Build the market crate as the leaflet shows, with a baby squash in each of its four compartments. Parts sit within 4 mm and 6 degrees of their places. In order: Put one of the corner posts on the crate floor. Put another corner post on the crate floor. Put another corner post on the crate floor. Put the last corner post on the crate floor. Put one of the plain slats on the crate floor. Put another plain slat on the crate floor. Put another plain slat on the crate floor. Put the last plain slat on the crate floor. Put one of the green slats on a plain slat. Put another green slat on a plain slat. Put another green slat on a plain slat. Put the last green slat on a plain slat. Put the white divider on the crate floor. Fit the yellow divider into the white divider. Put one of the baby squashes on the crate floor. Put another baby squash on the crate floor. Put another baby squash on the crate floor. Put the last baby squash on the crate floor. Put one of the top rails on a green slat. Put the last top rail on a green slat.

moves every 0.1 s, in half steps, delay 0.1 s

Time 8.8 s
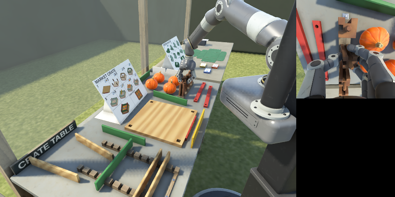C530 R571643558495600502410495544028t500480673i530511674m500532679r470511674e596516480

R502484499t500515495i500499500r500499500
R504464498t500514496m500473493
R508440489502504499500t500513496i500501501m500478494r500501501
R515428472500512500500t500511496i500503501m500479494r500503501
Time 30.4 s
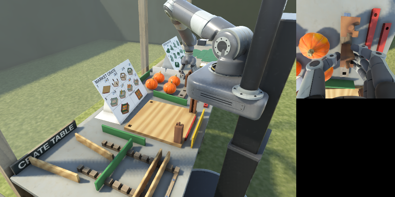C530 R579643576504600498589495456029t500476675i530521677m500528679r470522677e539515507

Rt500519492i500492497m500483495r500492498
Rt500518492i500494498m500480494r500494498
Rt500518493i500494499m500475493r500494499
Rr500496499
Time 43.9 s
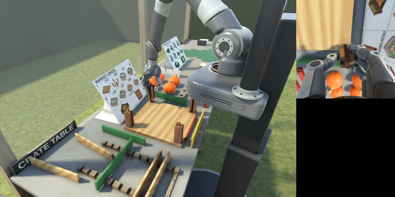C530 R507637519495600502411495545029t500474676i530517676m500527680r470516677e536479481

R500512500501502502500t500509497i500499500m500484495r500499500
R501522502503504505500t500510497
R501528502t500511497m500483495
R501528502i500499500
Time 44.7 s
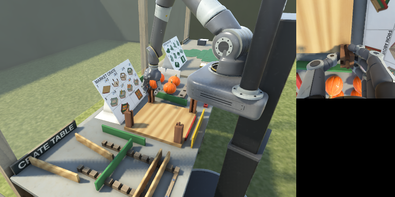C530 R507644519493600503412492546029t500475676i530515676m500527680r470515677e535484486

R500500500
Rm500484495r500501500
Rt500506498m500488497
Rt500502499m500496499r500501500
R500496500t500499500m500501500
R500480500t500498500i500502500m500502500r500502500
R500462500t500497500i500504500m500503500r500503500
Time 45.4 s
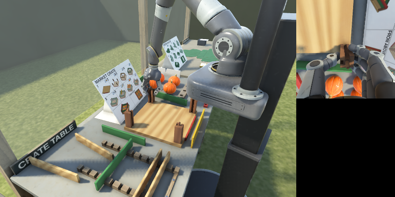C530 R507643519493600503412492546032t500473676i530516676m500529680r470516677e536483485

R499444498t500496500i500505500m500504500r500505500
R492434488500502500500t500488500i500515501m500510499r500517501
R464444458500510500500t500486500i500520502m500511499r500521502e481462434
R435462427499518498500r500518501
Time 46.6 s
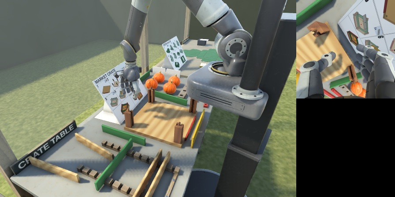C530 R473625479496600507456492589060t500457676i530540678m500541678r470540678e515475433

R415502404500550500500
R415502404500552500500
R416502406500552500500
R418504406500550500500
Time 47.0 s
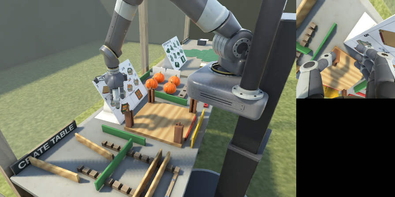C530 R454626457500600508494492600060t500457676i530540678m500541678r470540678e508485411

R418508406500550500500
R420512410500548500500
R425520415501546502500
R430530421501544502500
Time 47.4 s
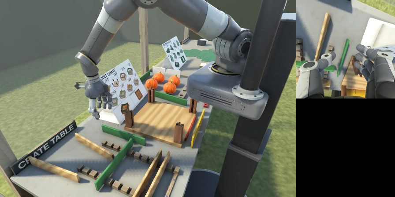C530 R436628436503600507531492595060t500457676i530540678m500541678r470540678e503499395

R436542429498538501500
R448558443498526501500
R462568459499516503500
R480562478499508503500
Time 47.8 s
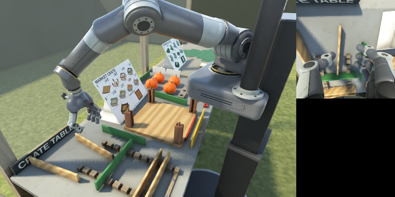C530 R424639421506600507554491584060t500457676i530540678m500541678r470540678e498517390

R495548494
R501528502
R502510504
hold
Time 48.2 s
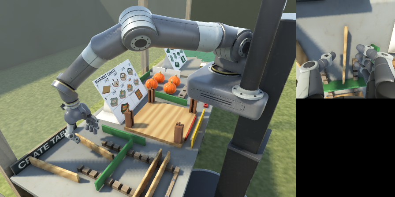C530 R422648419505600506556492583060t500457676i530540678m500541678r470540678e496522391

hold
hold
R500500500
Re501506493
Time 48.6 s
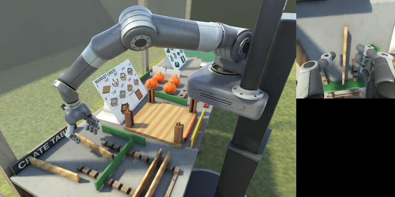C530 R422648420504600506556492583060t500457676i530540678m500541678r470540678e496522391

hold
hold
R500510500t500505500i500495500m500495500r500495500
R501522502
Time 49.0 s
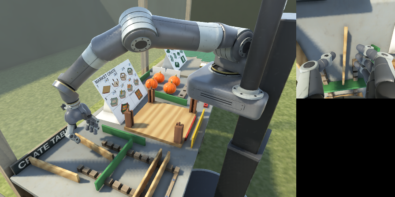C530 R422648420505600506556492583059t500458676i530539678m500540678r470540678e496523390

R500522500501502502500t500505500i500495500m500495500r500495500
R500514500t500506500i500495500m500495500r500495500
R502510499500500500500t500506500i500495500m500495500r500495500
R500508500t500506500i500495500m500495500r500495500
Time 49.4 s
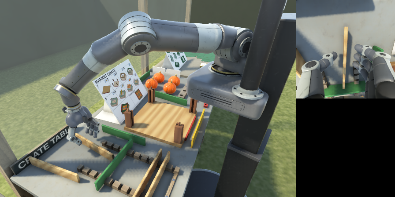C530 R422652420504600506556492582047t500464676i530533678m500534678r470533678e495526390

R498510501t500506500i500495500m500495500r500495500
R501510502t500506500i500495500m500495500r500495500
R503510501t500506500i500495500m500495500r500495500
R501510502t500506500i500495500m500495500r500495500
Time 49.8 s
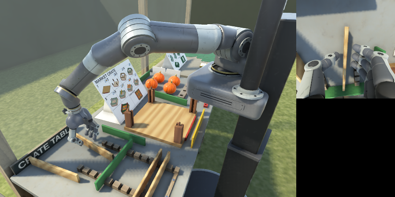C530 R422655420504600506556492582034t500471676i530527678m500528678r470528678e495528390

R500510500t500506500i500495500m500495500r500495500
R500508500t500506500i500495500m500495500r500495500
R500506500t500506500i500495500m500495500r500495500
Rt500506500i500495500m500495500r500495500
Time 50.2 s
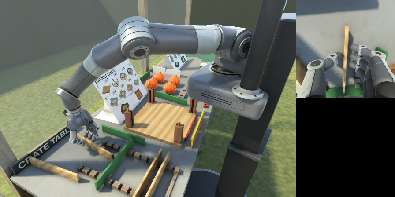C530 R422657420504600506556492582022t500477676i530522678m500523678r470522678e495529391

Rt500506500i500495500m500495500r500495500
Rt500506500i500495500m500495500r500495500
Rt500506500i500495500m500495500r500495500
Rt500506500i500495500m500494500r500495500
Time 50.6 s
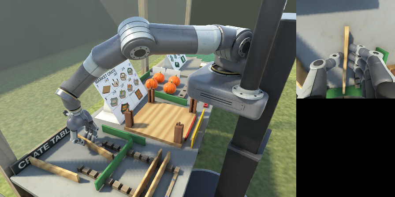C530 R422657420504600506556492582010t500484676i530516678m500517678r470516678e495529391

Rt500506500i500495500m500494500r500495500
Rt500500499i500499500m500494500r500499500
Rt500510496i500495498m500496498r500495498
Rt500520490i500490496m500491496r500490496
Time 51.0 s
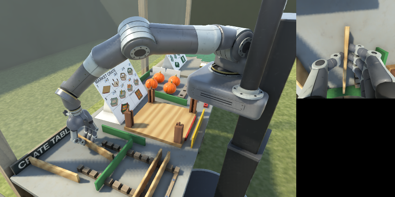C530 R422657420504600506556492582006t500484677i530514679m500514679r470514679e495529391

Rt500530484i500485493m500487493r500485493
Rm500486493
Ri500485494m500485494r500485494
R501482502i500485494m500485494r500485494
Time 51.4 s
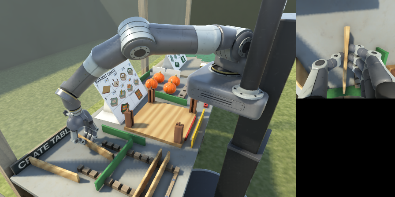C530 R422657420504600506556492582004t500487676i530513678m500514678r470514678e495529391

R501460502
R506426504
R513398509
R527384523499498498500
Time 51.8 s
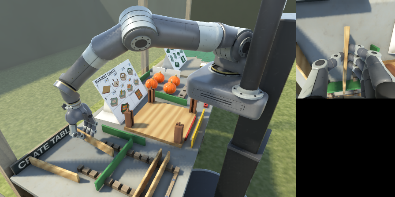C530 R423642421503600506556493582004t500487676i530513678m500514678r470514678e498517389

R543384537
R561396552499496498500
R577414562498496496500
R590436574500496496500
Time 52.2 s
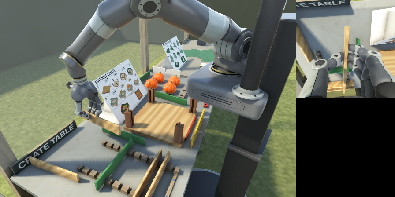C530 R436619431504600505554494584004t500487676i530513678m500514678r470514678e507494392

R596454582500496496500e537432526
R601472584498496496500
R604484585498496496500
R605494587500496496500
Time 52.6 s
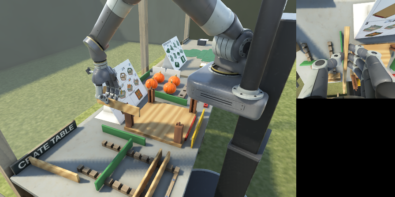C530 R458612450505600505551494586004t500487676i530513678m500514678r470514678e515480401

R602498586500496496500
R602500586500496496500
R603500587
R602500586499496498500
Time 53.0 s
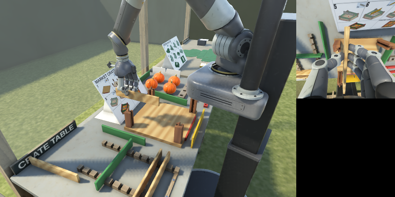C530 R480612469506600505549493587004t500487676i530513678m500514678r470514678e519472413

R601500584499496498500
R601500582500496496500
R598500581
R594502578501498497500e513492558
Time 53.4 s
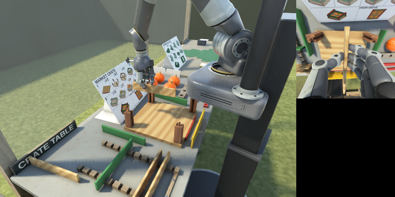C530 R502612488507600504546493588004t500487676i530513678m500514678r470514678e523467428

R593502577499496498500e514496560
R590504574
R583508568
R561518552
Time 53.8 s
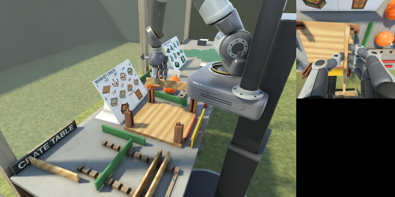C530 R522613505508600503544494589004t500487676i530513678m500514678r470514678e527466443

R537526531
R515522513
R504510503
R500502500
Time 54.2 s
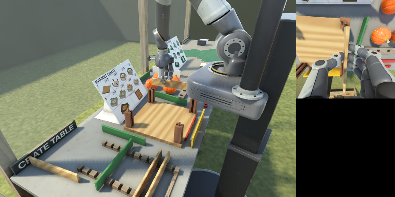C530 R527618509508600504544493589004t500487676i530513678m500514678r470514678e526469449

hold
hold
R503508496504498496500
R504514494505498493500
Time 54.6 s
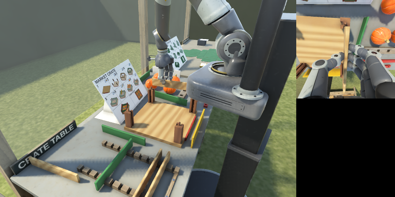C530 R527618509509599505544491589004t500487676i530513678m500514678r470514678e525469448

R502518495
R501524497
R501532502
R499532503
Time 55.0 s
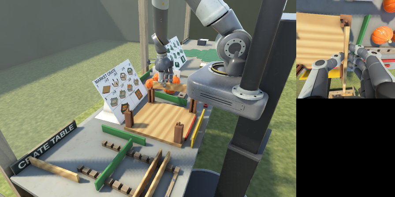C530 R528624508511599506544489589004t500487676i530513678m500514678r470514678e522473450

R494526501502500499500
R491520504
R495520503500500500500
R498520501
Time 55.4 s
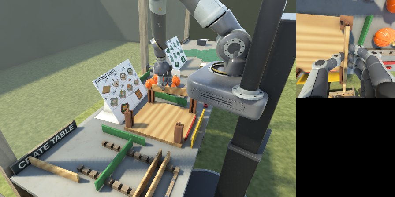C530 R526629509512599507544489589004t500487676i530513678m500514678r470514678e519477453

R500516500
R502512499
hold
hold
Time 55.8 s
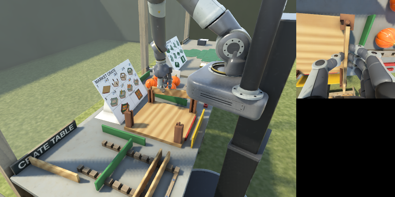C530 R526632509511599507544489589004t500487676i530513678m500514678r470514678e518478455

R500500500
hold
R500502500
R502516499502500504500
R504534498503500510500
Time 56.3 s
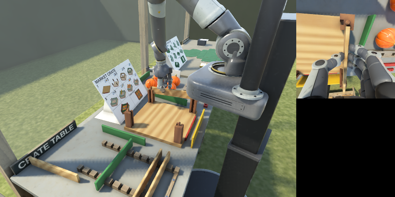C530 R526634509510599507544489589004t500487676i530513678m500514678r470514678e518478457

R506556499502500508500
R506572499503500505500
R503568496
R501552497
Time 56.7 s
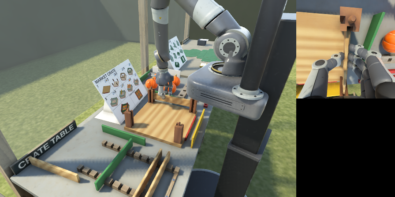C530 R527648508506599509544489589004t500487676i530513678m500514678r470514678e522485473

R502528499
R500512500
R500504500
hold
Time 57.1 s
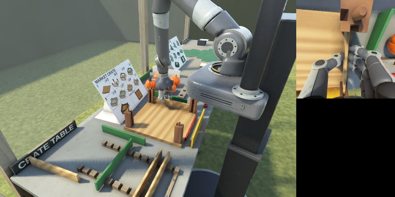C530 R527652508506599509544489589004t500487676i530513678m500514678r470514678e523487477

hold
R500502500t500514494i500492497m500492497r500492497
R500498500t500501500i500499500m500499500r500499500
R500482500t500499500i500501500m500501500r500501500
R499458498t500498500i500503500m500503500r500503500
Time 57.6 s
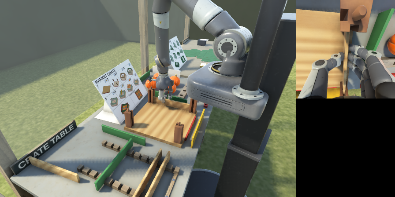C530 R527651508506599509544489589006t500485676i530514678m500514678r470514678e523486476

R491426487500498500500t500497499i500504499m500504499r500504499
R478406473500492500500t500492499i500508499m500508499r500508499
R453412450500478500500t500487500i500512500m500511500r500510500
R432430426499462498500t500489500i500509500m500508500
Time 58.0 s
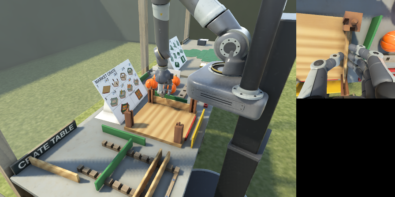C530 R524635504504599510540489591016t500480676i530520677m500520678r470520678e523473456

R421450412499446498500
R416468406499434498500i500501500
R414482402499428498500
R412488403497426499500
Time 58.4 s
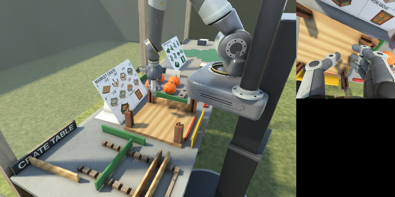C530 R506625485501599511497489599031t500472676i530527678m500526678r470526678e525467436

R412494403497426499500
R412498403498428501500
R410500404498428501500
R411500406498426501500
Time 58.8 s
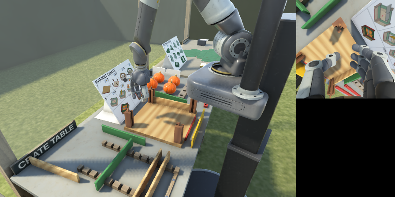C530 R487624462496600509444490582032t500471676i530527678m500526678r470526678e524467426

R413500405498428501500
R413500405498428501500
R413500405497428499500e478520478
R410500404497426499500
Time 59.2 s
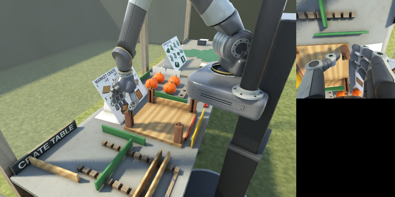C530 R467624441492600505408491539032t500471676i530527678m500526678r470526678e520471420

R410500404498426501500
R413500405498428501500
R413500405498428501500
R411500406498428501500
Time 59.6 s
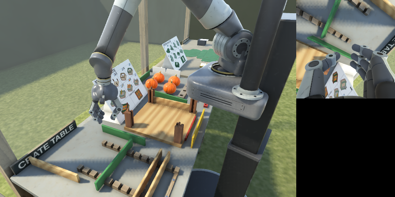C530 R447624419492600499402492482032t500471676i530527678m500526678r470526678e512478417

R412502407498430501500
R416508410500430500500
R419514413500432500500e455568480
R420522415498436501500
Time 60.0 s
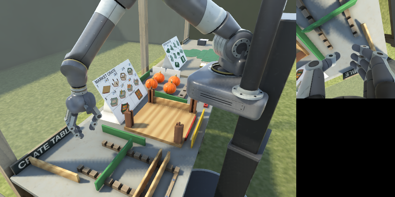C530 R428625398495600496426494433032t500471676i530527678m500526678r470526678e502492414

R424532419498444501500
R431544427499454503500
R444560441499468503500
R461572457499480503500
